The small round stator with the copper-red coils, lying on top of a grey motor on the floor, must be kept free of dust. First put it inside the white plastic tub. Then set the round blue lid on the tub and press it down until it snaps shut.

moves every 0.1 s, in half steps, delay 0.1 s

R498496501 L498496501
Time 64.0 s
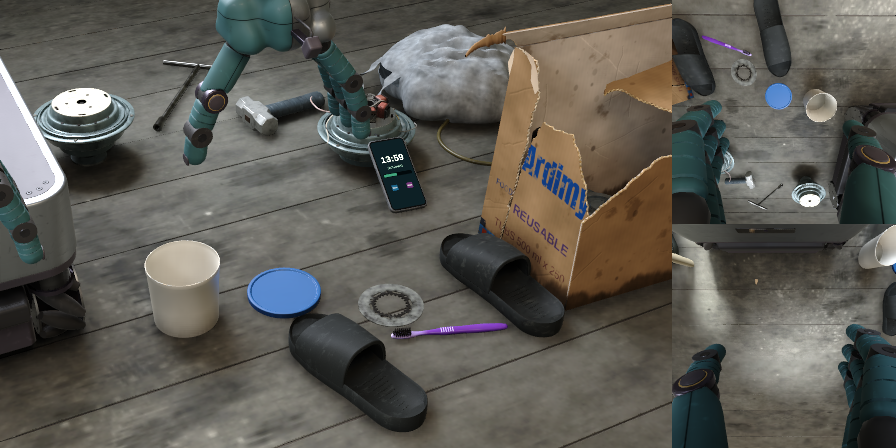C536 R392663463500600500589500546202t500381732i537616735m500616735r463616735e387469499 L481683565499600500411499454202t500620732i537383734m500383734r463383734e484485574

Li500497499r500497499
Li500483493r500483493
Li500472487r500472487
Li500462478r500462478
Li500473482r500473482
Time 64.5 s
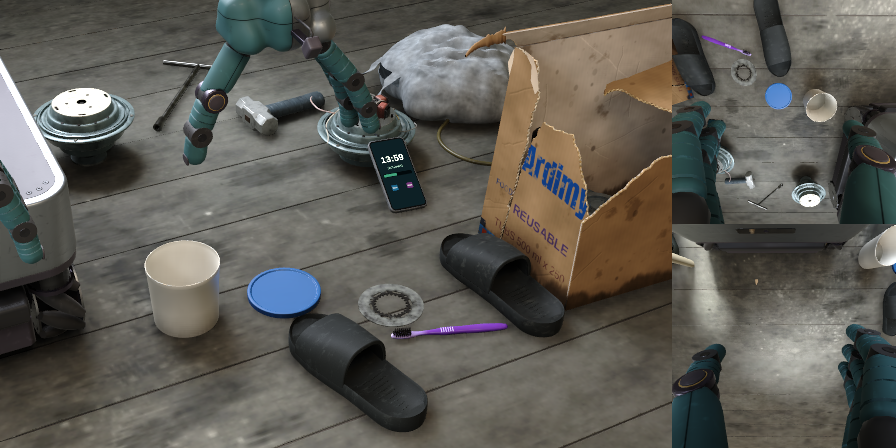C536 R392663463500600500589501546202t500381732i537616735m500616735r463616735e387469499 L481683565499600500411499454202t500620732i537356722m500383734r463356722e484485574

Li500481485r500481485
Li500490491r500490491
L500496500
Lt500499500m500501500r500497498
L500498507499496498500t500494500m500506500
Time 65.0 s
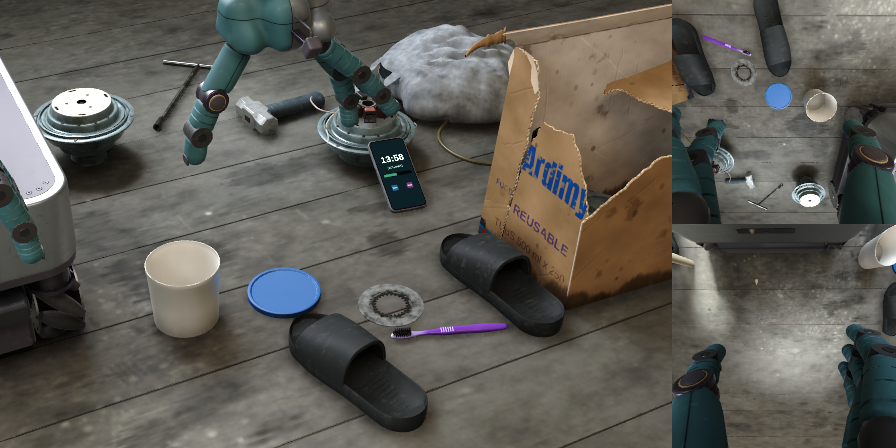C536 R392663463500600500589501546202t500381732i537616735m500616735r463616735e387469499 L481683565499600500411499454202t500619732i537336706m500383735r463336706e484485574

L503502520500488496500t500488500m500512500
L508506540500478493500t500489500m500512500
L512510554499468491500t500490500m500511500
L515512563498464489500t500493500m500511500
L516514568498462489500t500494500m500511500
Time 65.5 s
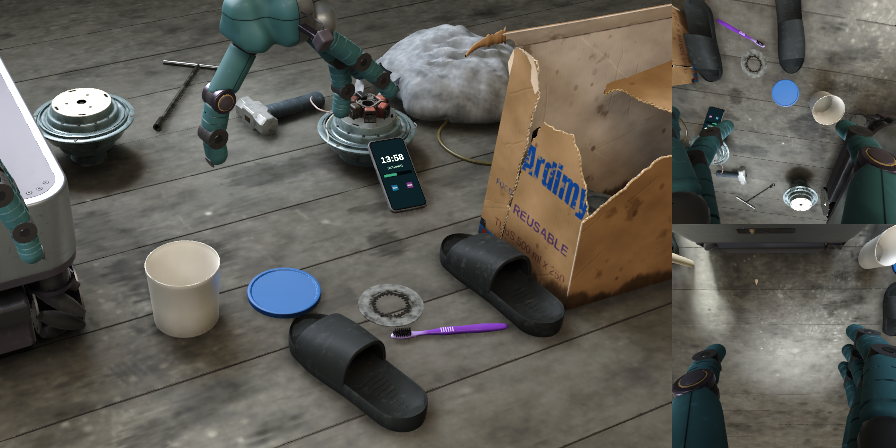C536 R392663463499600500589501546202t500381732i537616735m500616735r463616735e387469499 L484686575505600501422504437176t500605733i537336706m500401735r463336707e486488589

L517512567498462489500t500494500m500511500
L516512565498462489500t500493499m500511500
L516512565499462487500t500492499m500511500
R497498499 L516514565499462487500t500492499m500511500
L516514565499462487500t500492500m500511500
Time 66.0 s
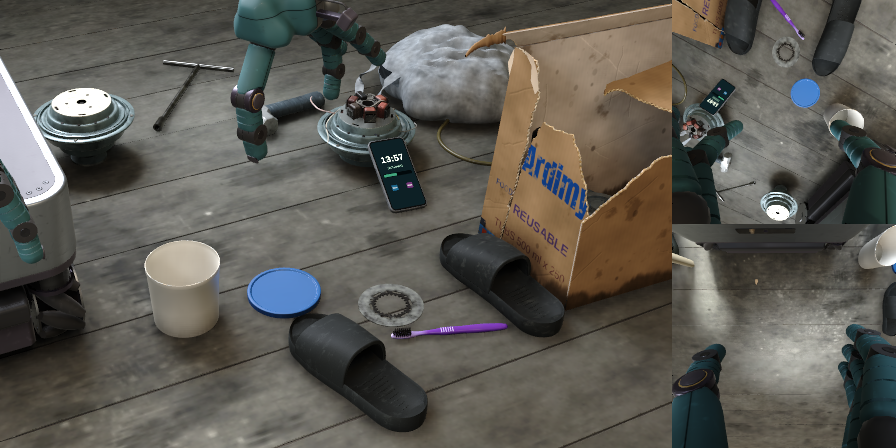C536 R392663463500600500589500546202t500381732i537616735m500616735r463616735e387470499 L489690591513599505448511415149t500594732i537336706m500418735r463336707e484495612

L516514565498462489500t500491500m500512500
L516512565498462489500t500491500m500512500
L518512564499464487500t500490500m500505500
L514512564499464487500t500490500m500505500e469538575
R498496501 L514514564499464487500t500490500e467538569
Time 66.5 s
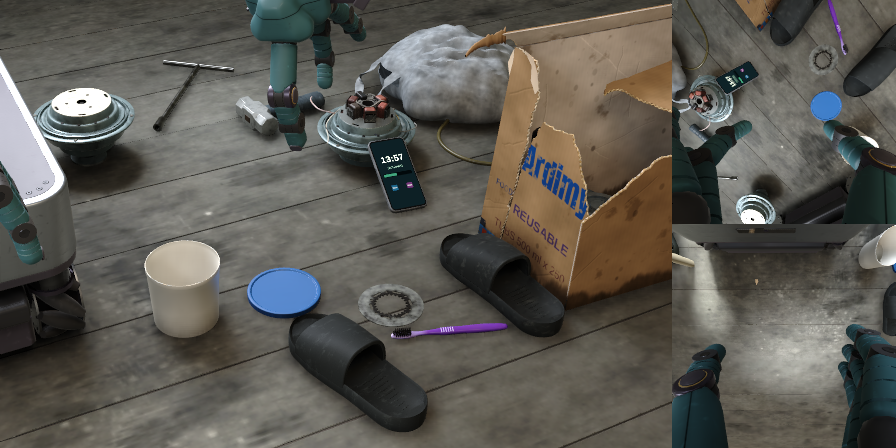C536 R392663463500600500589500546202t500381732i537616735m500616735r463616735e387470499 L493694607519598510480514403124t500582732i537336706m500431735r463336707e478502630

L518514564499462487500t500490500e468536562
L517514562500462488500t500490500e468536555
L515514563500462488500t500497500i500503503m500510499r500502502e467536550
L518512564500464488500t500502500i500500501m500501500r500501500
L516516565500464488500t500498500m500499500r500500499
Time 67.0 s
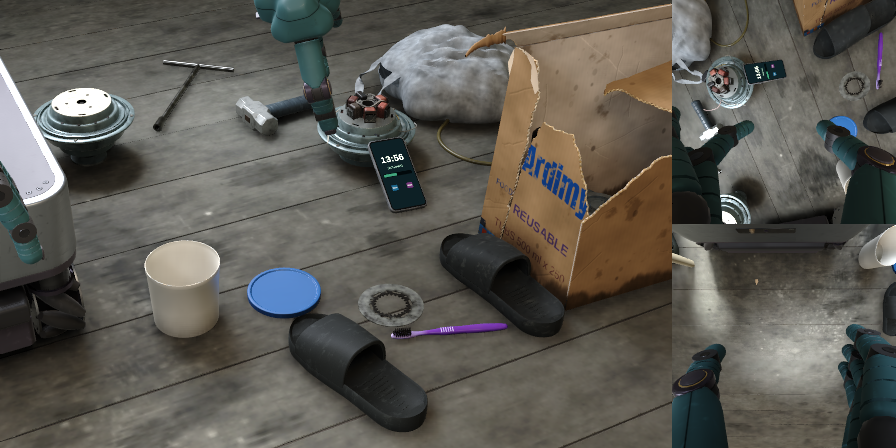C536 R392663463500600500589500546202t500381732i537616735m500616735r463616735e387470499 L498698623524596517515514402107t500573732i537337707m500438734r463337708e471509644

R498498501 L515518563502464487500t500497500i500499499
L518518564501462486500t500496500m500497500r500498498
L517520562501462486500
L518522568502462487500
L518528564500464488500
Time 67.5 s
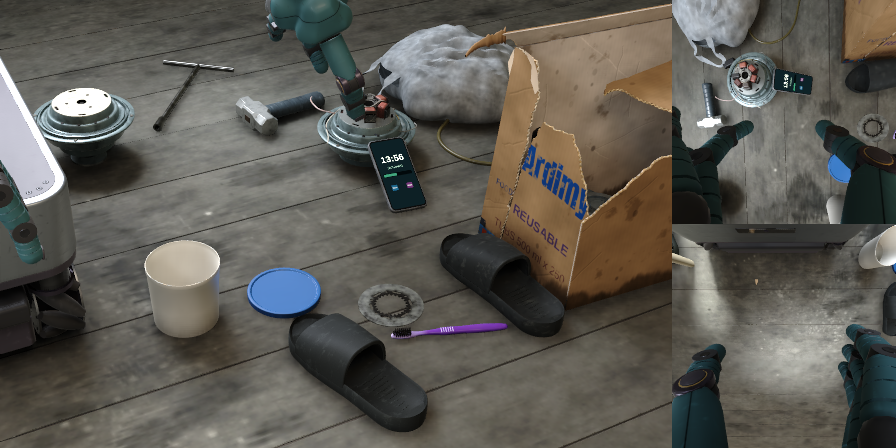C536 R392663463500600500589500546202t500381732i537616735m500616735r463616735e387470499 L503704640525593526548511413109t500570732i537336707m500433735r463336706e464518650

L520528567500464488500
L517532567500464488500e464554510
L519534566502464487500
L518536568502464487500
L520536567502464487500
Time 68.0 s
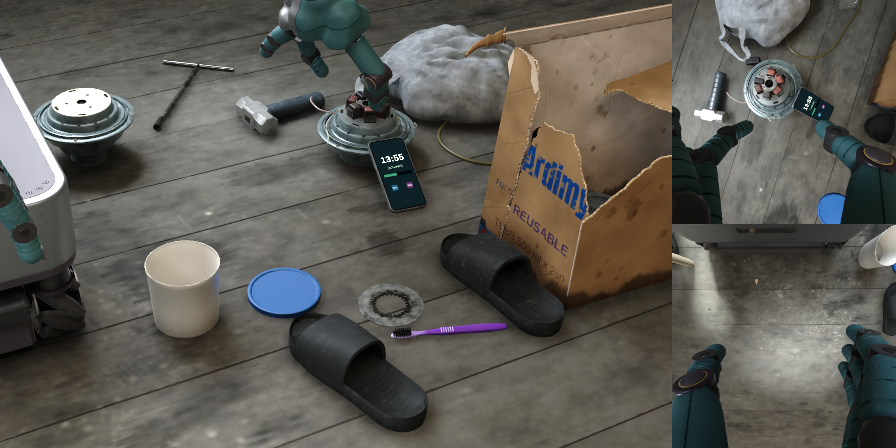C536 R392663463500600500589500546202t500381732i537616735m500616735r463616735e387470499 L509714657523591534575506434109t500570732i537336707m500433735r463336706e456530652

L518536568502464487500
L517530555500470488500
L512520539501480490500
L508508521501490495500
L502502508502496496500
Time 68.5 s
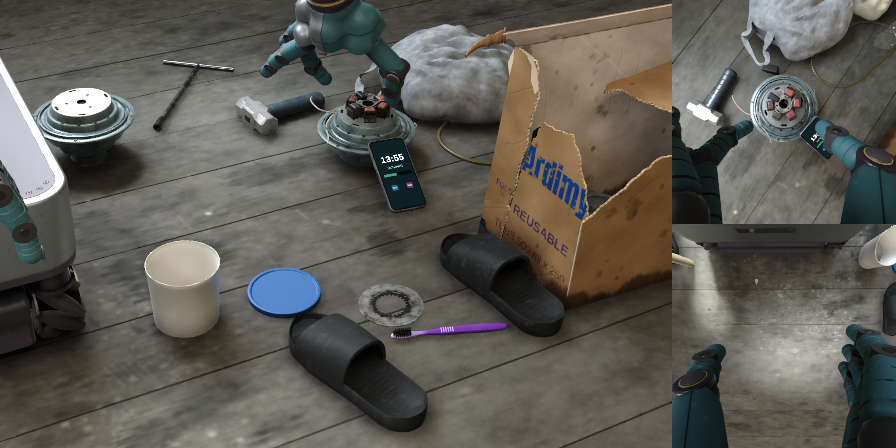C536 R392663463500600500589500546202t500381732i537616735m500616735r463616735e387470499 L512721670520590540589500454109t500570732i537336706m500433735r463336706e451541648

hold
hold
hold
hold
hold
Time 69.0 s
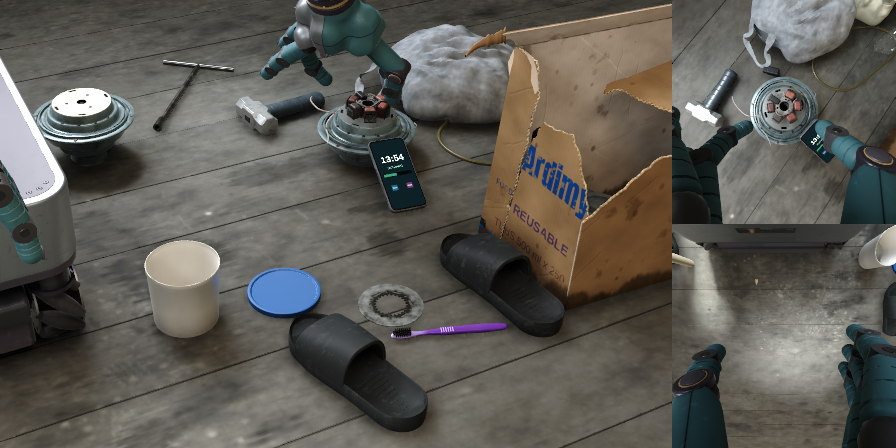C536 R392663463500600500589501546202t500381732i537616735m500616735r463616735e387470499 L513721670521589540589500454109t500570732i537336706m500433735r463336706e451542648

L499494498
L501492497
hold
L499494498
hold
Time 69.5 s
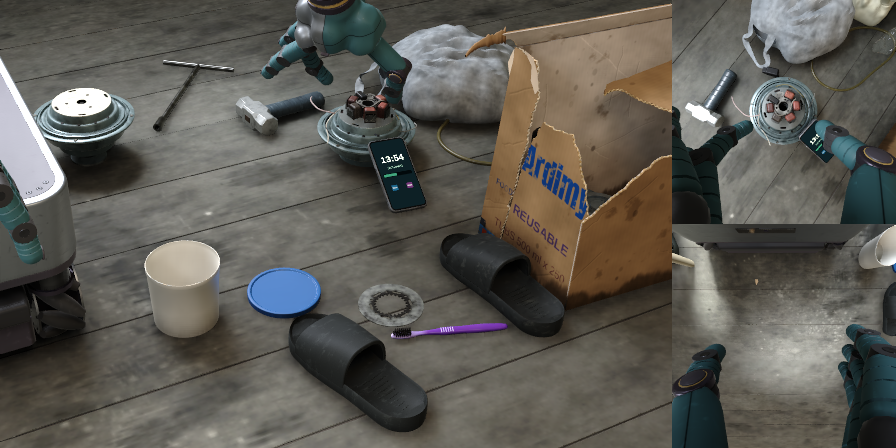C536 R392663463500600500589501546202t500381732i537616735m500616735r463616735e387470499 L513721670521589541589500454109t500570732i537336706m500433735r463336706e451541648

hold
L499502503t500497500m500503500
L500508504t500492500m500508500
L501520506500502500500t500488500m500511500
L506526510t500497500i500501501m500505500r500501502
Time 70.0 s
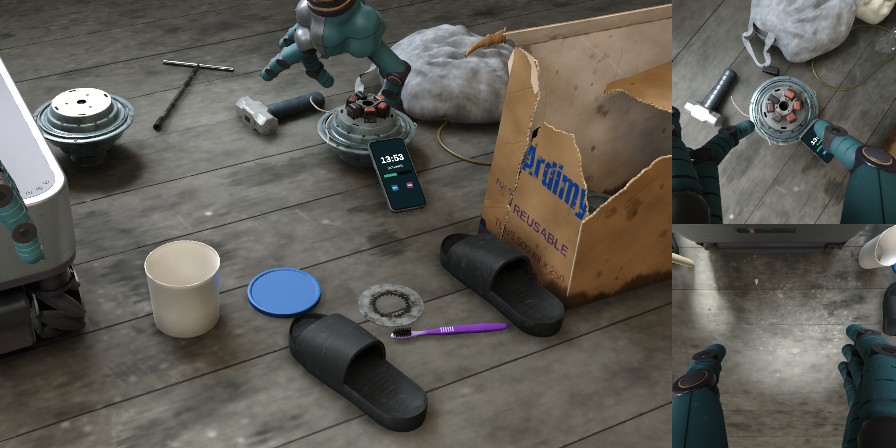C536 R392663463500600500589501546202t500381732i537616735m500616735r463616735e387470499 L513723670521589540589500454097t500564732i537336706m500439735r463336706e450544646

L505532511499502498500t500499500i500499500r500500501
L506532513499504498500t500496500m500504500
L505532511m500505500
L505530511
L502522508t500495500m500505500
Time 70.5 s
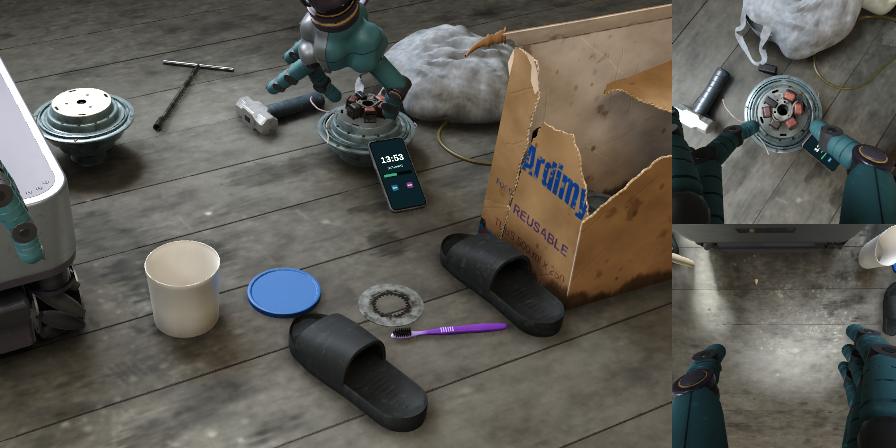C536 R392663463500600500589500546202t500381732i537616735m500616735r463616735e387470499 L515733673521590539588500452086t500559732i537335706m500445735r463337708e444556636

L502514508501502497500t500495500m500505500
Lt500495500m500505500
Lt500495500m500505500
Lt500495500m500505500
Lt500495500m500505500
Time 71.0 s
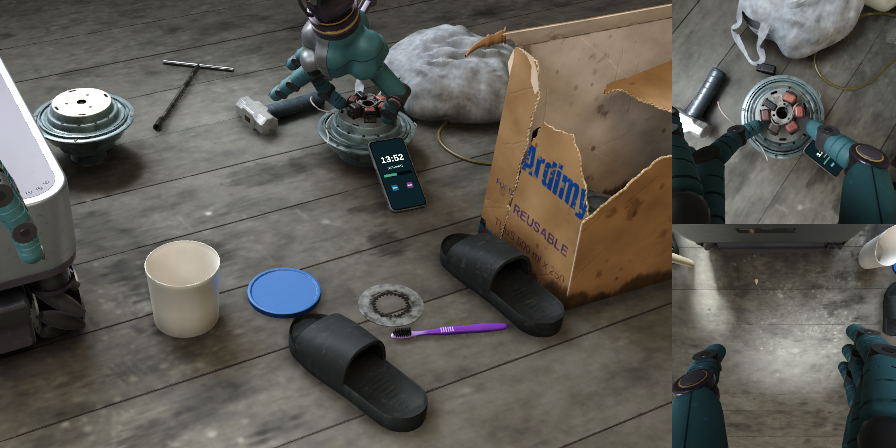C536 R392663463500600500589500546202t500381732i537616735m500616735r463616735e387470499 L516735674522589539587500451073t500553732i537335706m500452735r463337708e441561632

Lt500494500m500499500
Lt500494500m500498500
Lt500494500
Lt500494500
Lt500494500
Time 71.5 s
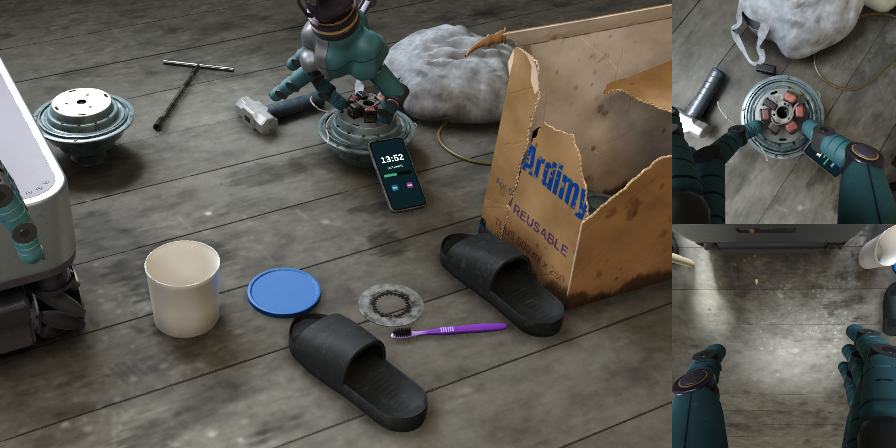C536 R392663463500600500589501546202t500381732i537616735m500616735r463616735e387470499 L516735674522589539587500451066t500545732i537335706m500451735r463337708e441561632

Lt500494500
Lt500499500
Lt500497499i500503502m500506499r500500499
Lt500493498i500507506m500512498r500504503
Lt500488496i500510508m500520495r500508507
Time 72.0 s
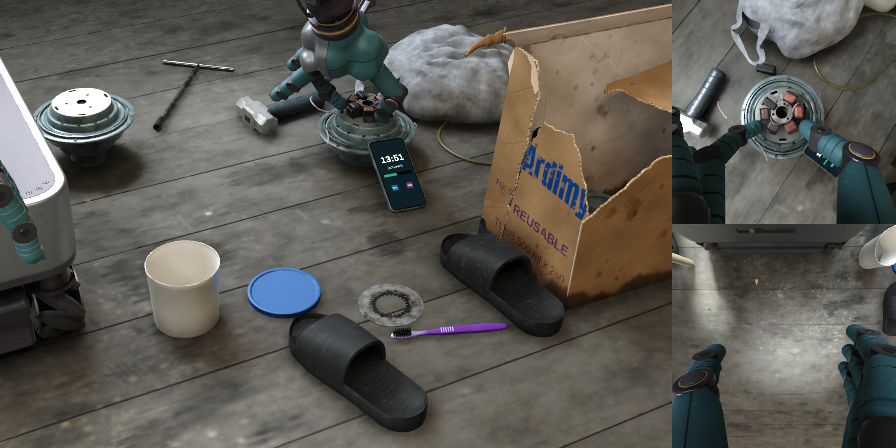C536 R392663463500600500589501546202t500381732i537616735m500616735r463616735e387470499 L515735674522589539587500451058t500540732i537338709m500455734r463342712e441561632

L497494499t500488497i500510508m500518496r500509507
Lt500487497i500510508m500518496r500508506
Li500510507m500517496r500508506
L496492500i500511507r500508506
Li500511507
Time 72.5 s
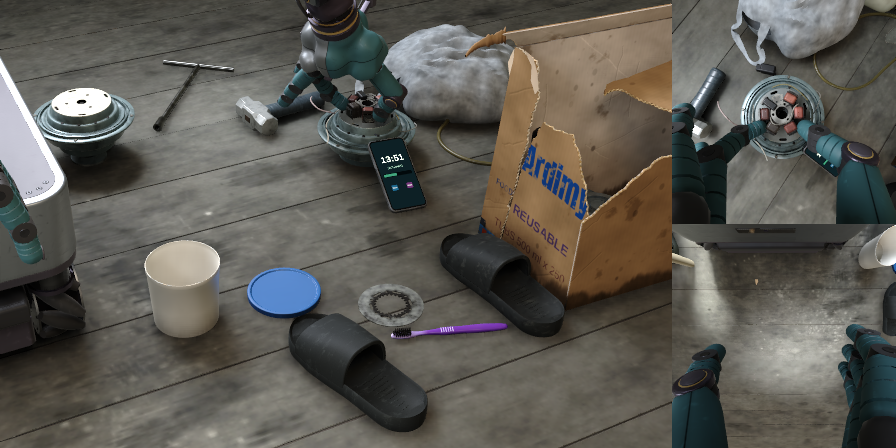C536 R392663463500600500589501546202t500381732i537616735m500616735r463616735e387470499 L515735674522589539587500451053t500538731i537354720m500457734r463355722e441561632

L496492500i500511507r500503502
Li500511506
Li500511506
Li500509505
L497490499t500483495i500507503m500527493
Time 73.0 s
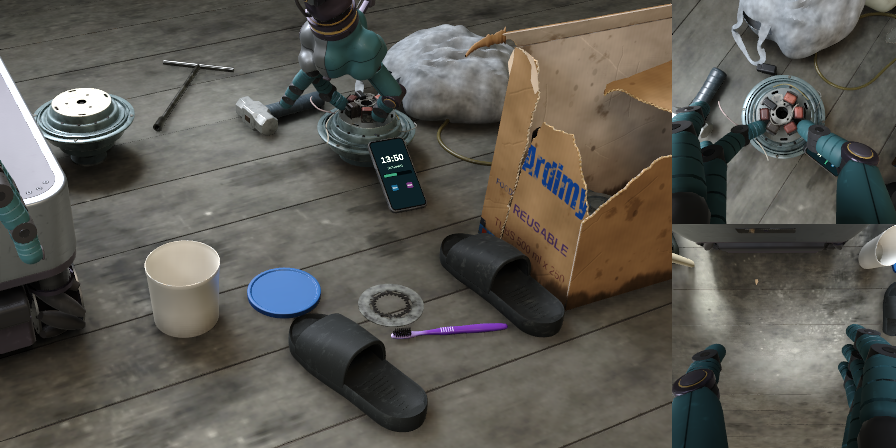C536 R392663463500600500589501546202t500381732i537616735m500616735r463616735e387470499 L515735674522589539587500451053t500538731i537370730m500457734r463358724e441560633

L497488499t500479493m500531490
L498486501t500478493i500503501m500533490r500501500
L500484500
L498476497i500501501r500502501
L495462491498502504500r500506503
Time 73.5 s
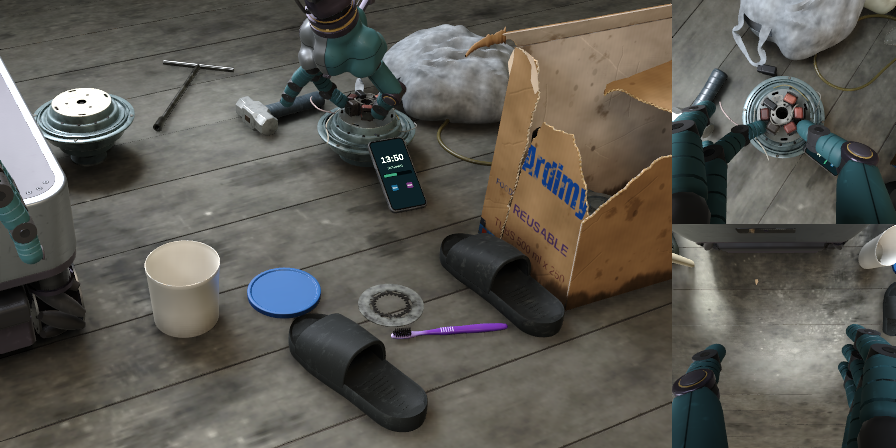C536 R392663463499600500589501546202t500381732i537616735m500616735r463616735e387470499 L515733674523589539587499451052t500537731i537375732m500457734r463359725e443557636

L491442485495506508500r500507504
L487420480494506509500
L477414462489508513500r500506503
L462424446487512517500e533410562
L451446427483514522500e527434537
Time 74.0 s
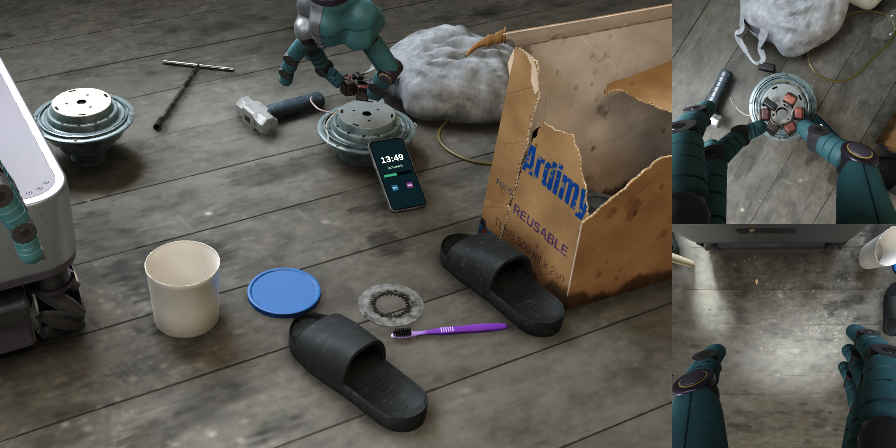C536 R392663463499600500589501546202t500381732i537616735m500616735r463616735e387470499 L511717666519593532583502445052t500537731i537375732m500458734r463369729e453533654

L441470412482516525500r500504502e523458511
L442484402481516526500e524474493
L439490397481516526500e517486490
L440490398481516523500e514492489
L442490397480518524500
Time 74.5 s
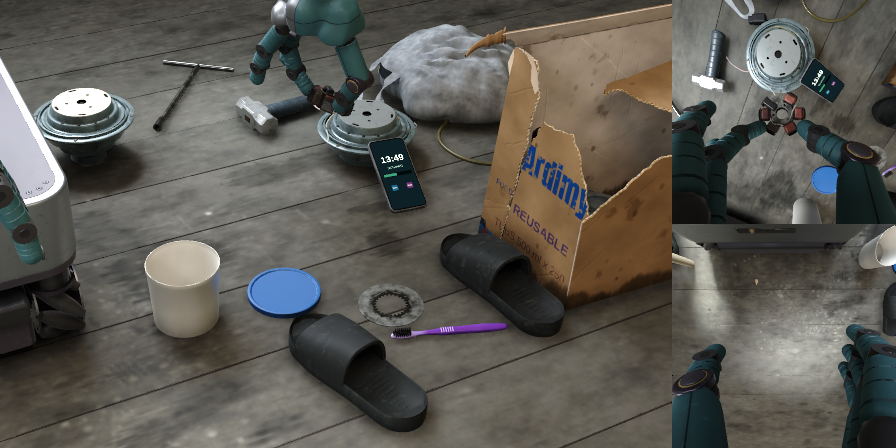C536 R392663463499600500589501546202t500381732i537616735m500616735r463616735e387470499 L495713643503599516573509433052t500537731i537375732m500457734r463372731e458525656

L441490395480518524500
L441490395480518524500
L439490397480518524500
L439490397480518524500e488532491
L441490395480518524500
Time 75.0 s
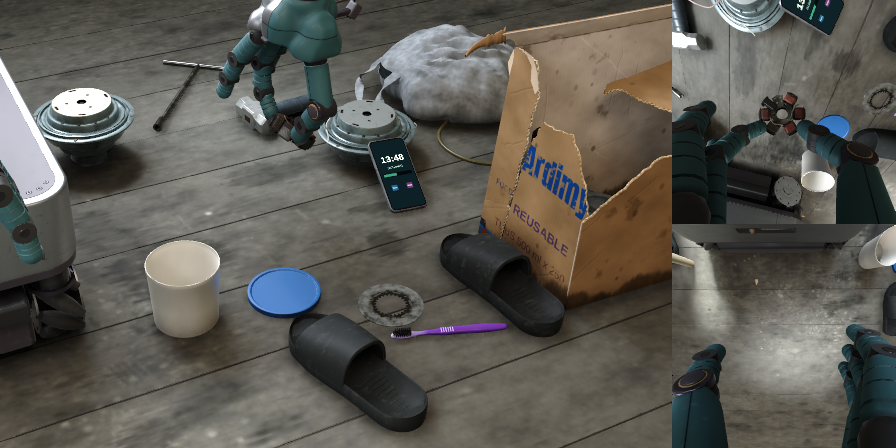C536 R392663463499600500589501546202t500381732i537616735m500616735r463616735e387470499 L480712618485599502560511420051t500537731i537375732m500458734r463372731e459526653

L438490395481516523500
L442492397480516521500
L441492395480516521500
L442494397480516521500
L439496397482516520500
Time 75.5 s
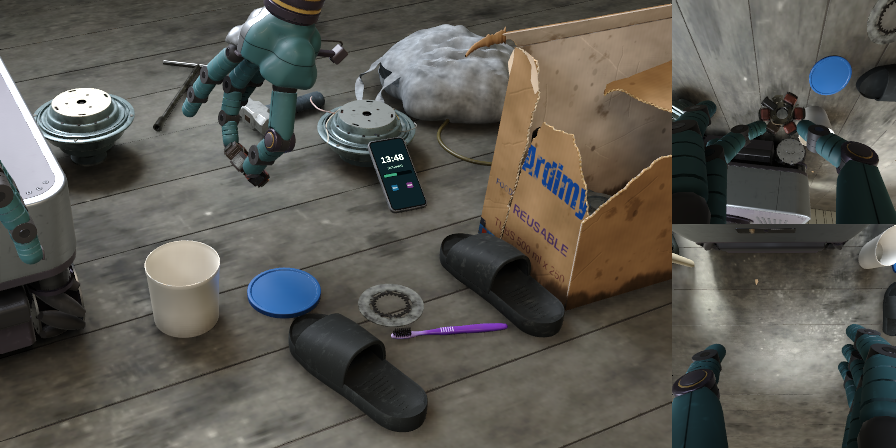C536 R392663463500600500589501546202t500381732i537616735m500616735r463616735e387470499 L464711592465593490545508411051t500537731i537375732m500458734r463372731e456535646

L439498399484516519500
L442500397483514518500
L445500402484512517500
L446502408486512516500
L456500424488510512500
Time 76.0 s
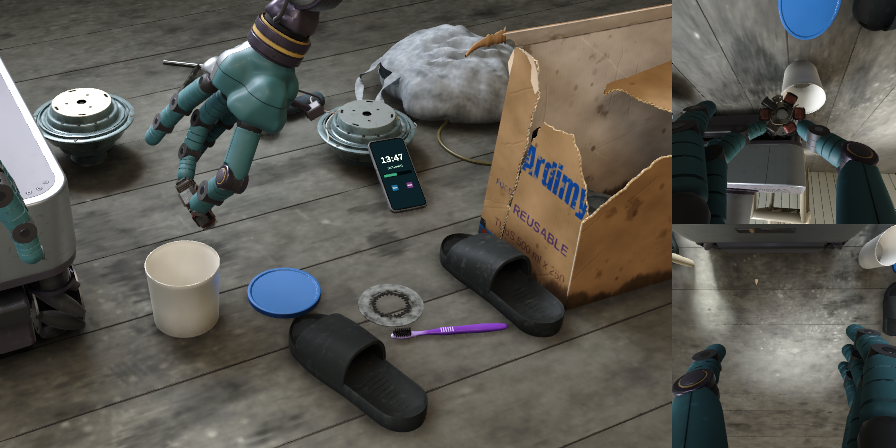C536 R392663463500600500589501546202t500381732i537616735m500616735r463616735e387470499 L449712567449585484533502406051t500537731i537375732m500458734r463372731e454547632

L468498447493506507500
L483496473497502502500
L494494490
hold
hold
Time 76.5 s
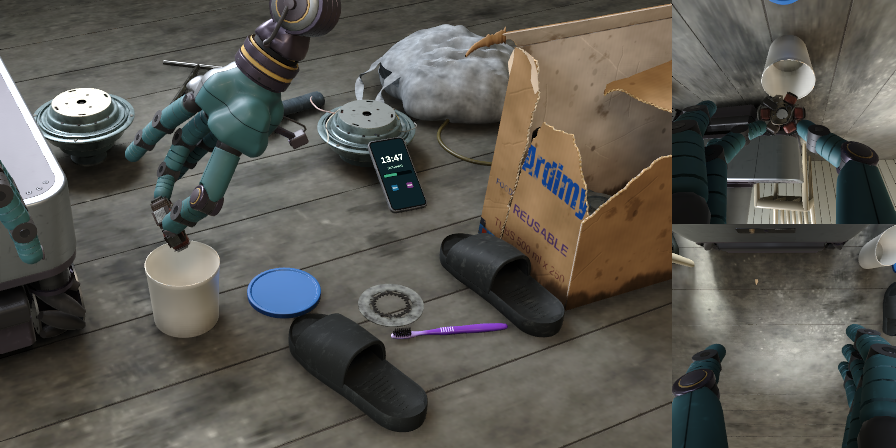C536 R392663463500600500589501546202t500381732i537616735m500616735r463616735e387470499 L444713559446582483530500405051t500537731i537375732m500458734r463372731e453551627

L501494502498500501500
hold
hold
hold
hold
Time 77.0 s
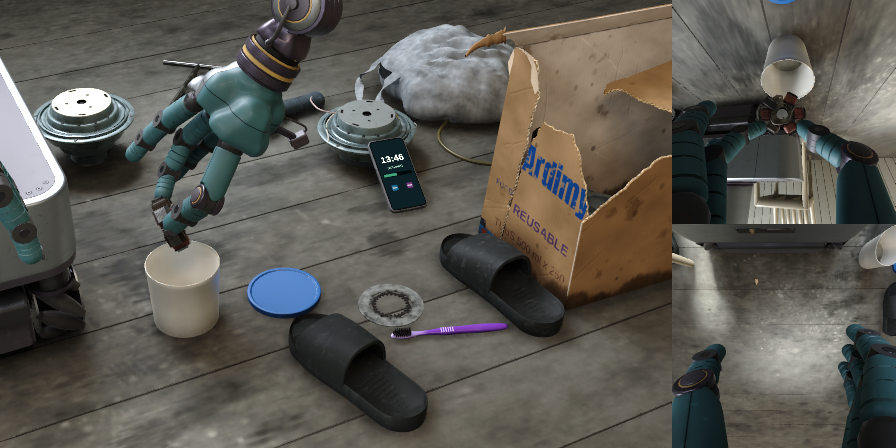C536 R392663463500600500589501546202t500381732i537616735m500616735r463616735e387470499 L444712559445582483530500405051t500537731i537375732m500457734r463372731e453551627

L501496502
L501498502
hold
hold
hold
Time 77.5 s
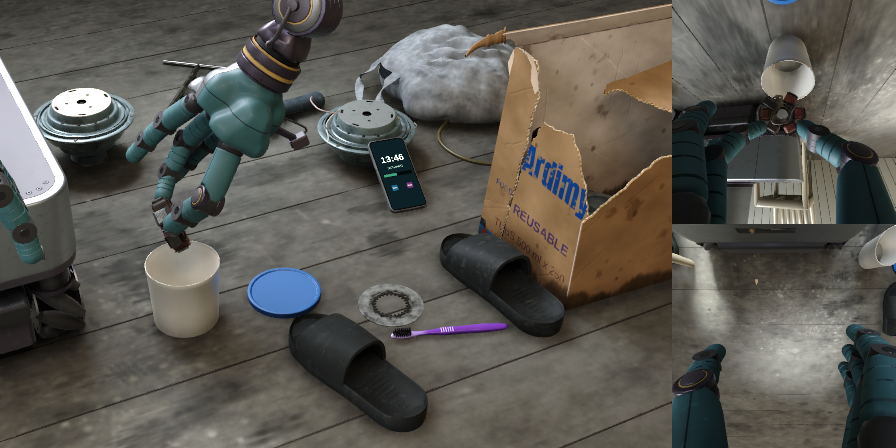C536 R392663463500600500589501546202t500381732i537616735m500616735r463616735e387470499 L445713559445582483530500405051t500537731i537375732m500458734r463372731e452551627

L501500502
L502510499
L502524496
L503536493
L506544494
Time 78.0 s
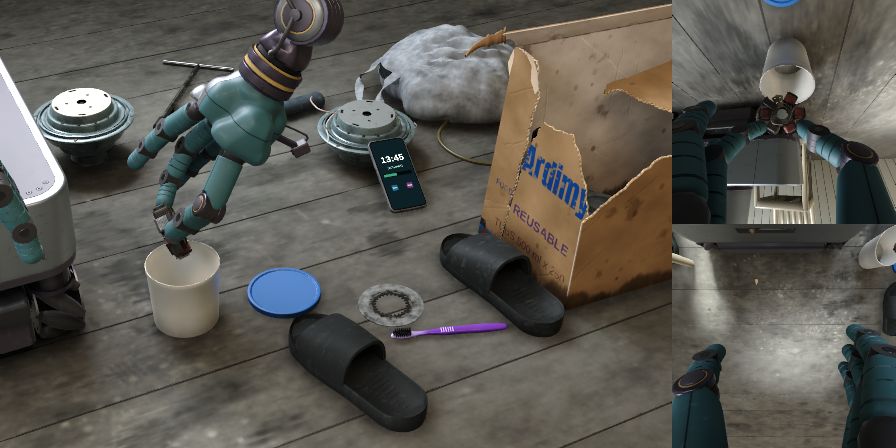C536 R392663463500600500589500546202t500381732i537616735m500616735r463616735e387470499 L445718559444581482530500404051t500537731i537375732m500457734r463372731e450556622

L507546496
L505540497502500496500
L503534498
L501528497
L500524500e490514452
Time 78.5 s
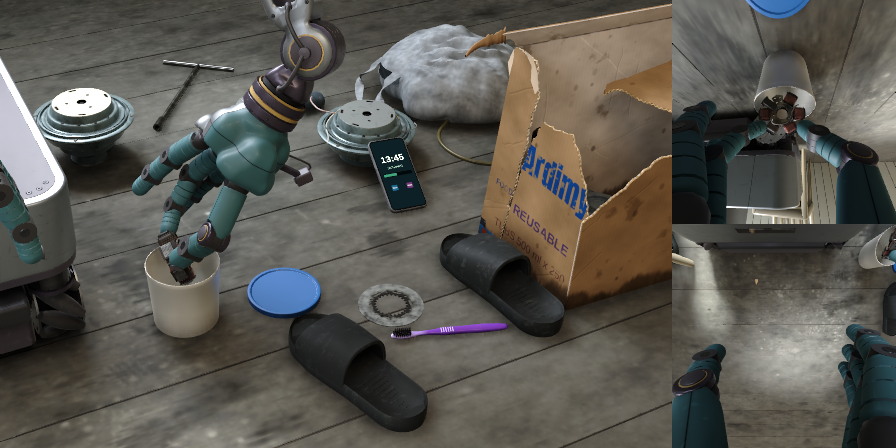C536 R392663463500600500589500546202t500381732i537616735m500616735r463616735e387470499 L446729558444581483530500405051t500537731i537375732m500457734r463372731e443565608

L500518500e498506454
L503512501t500484495m500526493r500501500e504500457
L502504499t500495498m500509498e504500472
Lt500501500m500499500r500499500e503498486
L503494501t500501500m500499500r500499500
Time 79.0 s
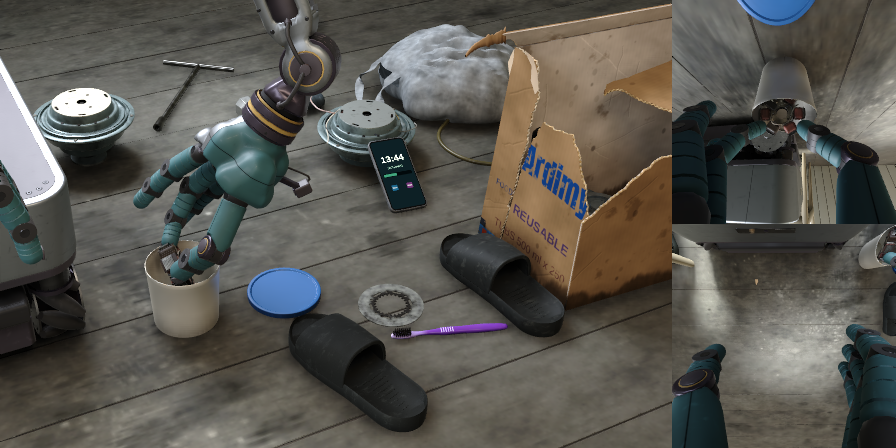C536 R392663463500600500589501546202t500381732i537616735m500616735r463616735e387470499 L446733558445582483530500405054t500538731i537375732m500456734r463373731e443566600

Lt500501500m500498500
Lt500504500i500495498m500497500r500496498
Lt500511500i500479488m500495500r500481489
Li500475486m500497500r500473483
Lt500509500i500476485r500475483
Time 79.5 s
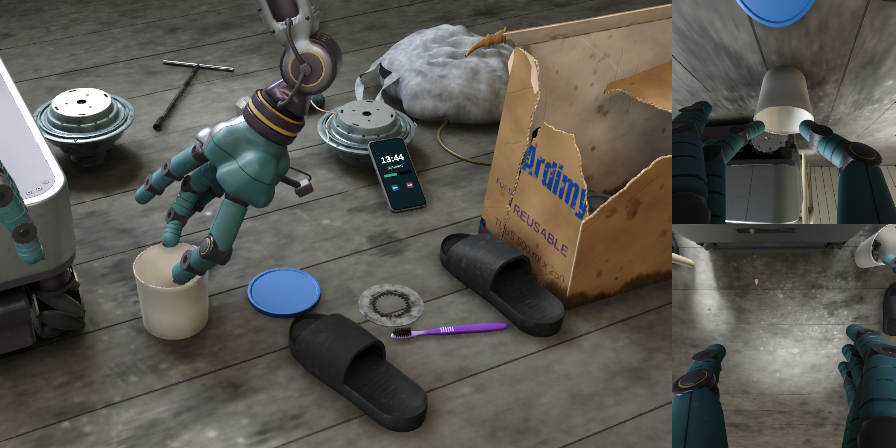C536 R392663463500600500589501546202t500381732i537616735m500616735r463616735e387470499 L446733558445582483530500404062t500543731i537359724m500454734r463356723e443565600

Lt500508501i500480486r500484488
Lt500507501i500486489m500497501r500489491
Lt500507501i500491492m500496501r500493494
Lt500508502i500496496
Li500496496m500495502r500498498
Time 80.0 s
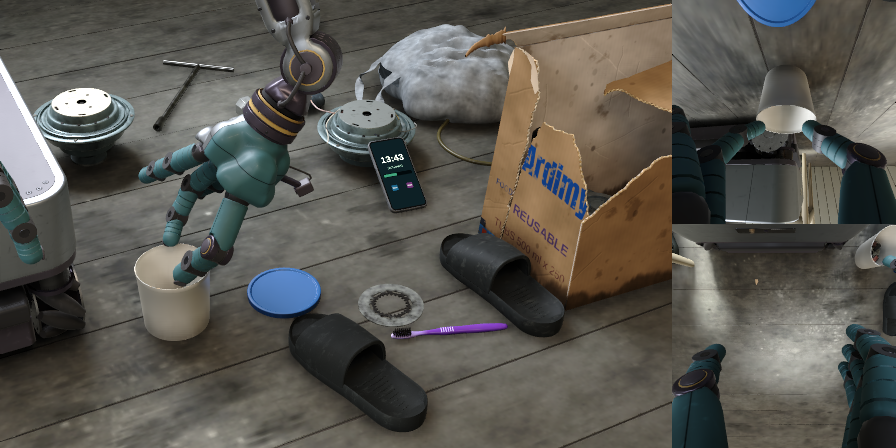C536 R392663463500600500589501546202t500381732i537616735m500616735r463616735e387470499 L446733558445582483530500404065t500547731i537341711m500455734r463337708e444565600

Lt500507502i500494494m500494502
Lt500507501i500494494m500493502
L499492498499500498500t500507501i500494494r500497497
L499482498500502496500m500492501
L502468499501506490500t500512501m500487501
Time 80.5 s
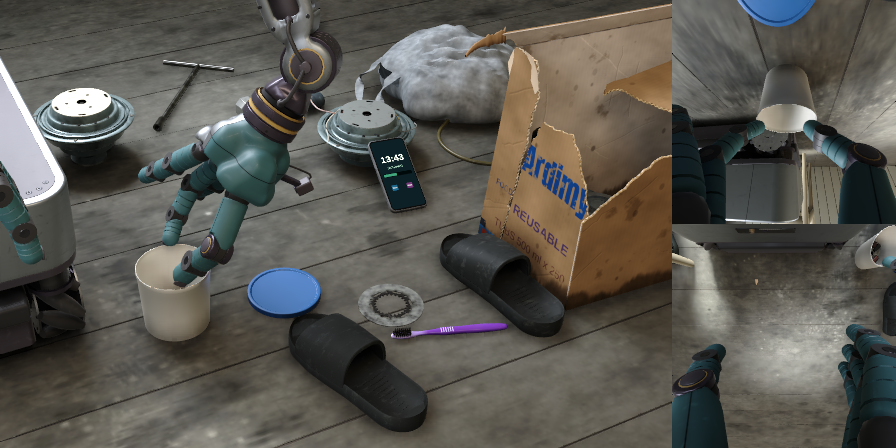C536 R392663463499600500589501546202t500381732i537616735m500616735r463616735e387470499 L446732558446583484529500404072t500551732i537341711m500451735r463339709e446563603

L504454500501510486500t500517500m500486500r500496496
L509448506498512482500m500487499
L520458514498516478500t500508499m500493499
L531474521499520475500
L540488520500522474500
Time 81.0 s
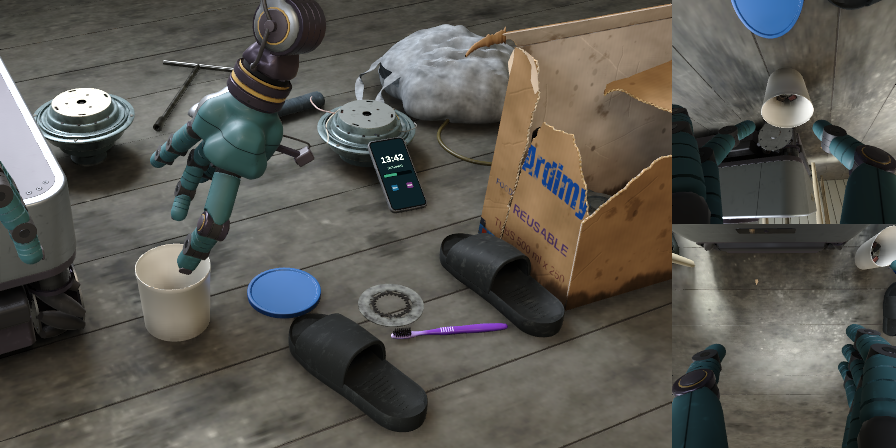C536 R392663463499600500589501546202t500381732i537616735m500616735r463616735e387470499 L451723560461591489517496402103t500566732i537341711m500436735r463339710e461545616

L541494522499522472500
L542496523501522471500
L542496523501520471500
L540498520502518473500e536456429
L536498520502518476500e530464418
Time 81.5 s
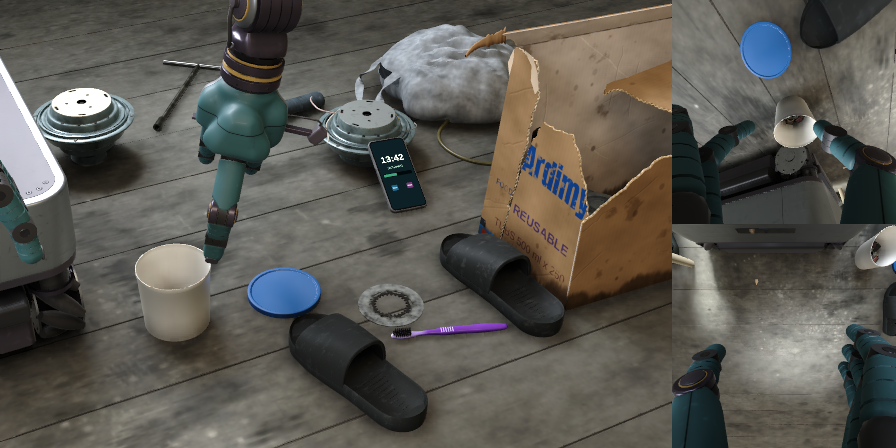C536 R392663463499600500589501546202t500381732i537616735m500616735r463616735e387470499 L462724566483598494498493400103t500567732i537341711m500436735r463339710e471532607

L531500516503516477500e518476426
L527502514503514482500e504492457
L521506511502510485500e493512504
L522508513502510485500e485522537
L528518518502512480500
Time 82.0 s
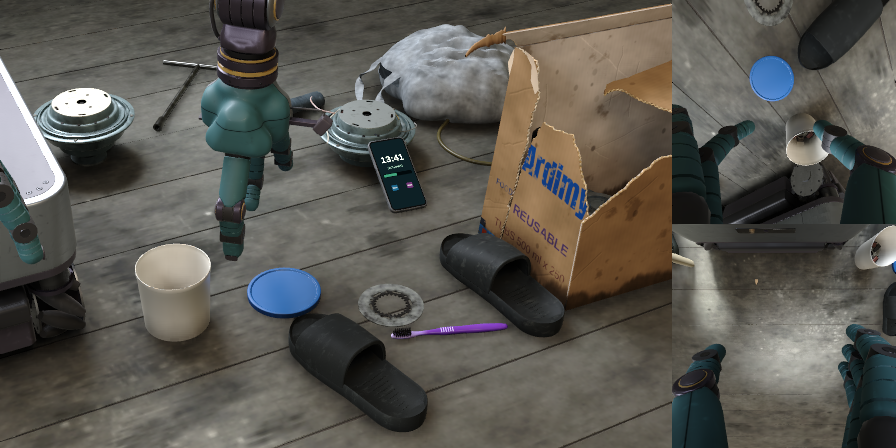C536 R392663463499600500589501546202t500381732i537616735m500616735r463616735e387470499 L469725570497600496485495401103t500567732i537341711m500436735r463339710e472530602

R498496501 L542538523502516476500
L550556528500516474500
L546566526498514478500
L537556522497508480500
L525540515498504485500
